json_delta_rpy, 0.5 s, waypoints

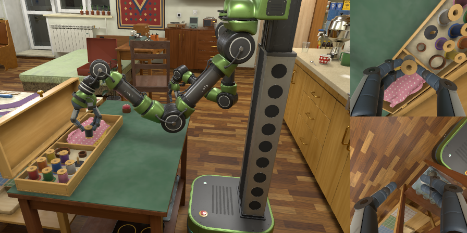R 400 -405 709, 1 0 -100, -67 74 -1, 50, tips 0 -34 146, 12 32 147, -12 33 147. L 633 386 892, -1 0 -100, 81 59 -1, 21, tips 0 22 145, 12 -19 147, -12 -13 146. Base. Camera 172 1264 1371, 12 -90 -42, -99 -14 1

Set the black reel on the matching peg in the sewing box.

{"right": {"position": {"x": 0.0, "y": 0.2, "z": 0.1}, "grip": 0.40, "thumb": {"thumb_x": 0.0, "thumb_y": -0.3, "thumb_z": 0.0}, "index": {"index_x": 0.0, "index_y": 0.2, "index_z": 0.0}, "middle": {"middle_x": 0.0, "middle_y": 0.2, "middle_z": 0.0}}, "left": {"position": {"x": 1.8, "y": 87.6, "z": -10.8}, "rotation": {"roll": 0.2, "pitch": -0.3, "yaw": 7.6}, "grip": 0.05, "thumb": {"thumb_x": 0.0, "thumb_y": -8.5, "thumb_z": -2.7}, "index": {"index_x": 0.0, "index_y": 11.0, "index_z": -4.0}, "middle": {"middle_x": 0.0, "middle_y": 4.8, "middle_z": -1.8}}, "base": {"forward": 0.0, "left": -0.1, "turn_left": 0.0}}
